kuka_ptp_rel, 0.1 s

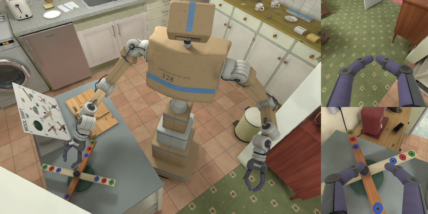R joints 40 29 -22 74 -24 -58 148, 638 -408 164, 72 -21 -66, -28 -96 0, 40, tips 0 -28 146, 0 28 146. L joints -17 46 18 110 -34 -35 153, 435 501 129, 79 10 -61, 12 -99 0, 3, tips 0 10 146, 0 -9 147. Torso joints 610. Base. Camera 813 139 1100, -57 -19 -80, -34 94 1

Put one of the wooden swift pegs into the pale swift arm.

L: GRIP(3.7)
SET_base({forward 6.9, left 9.9, turn_left -1.92})
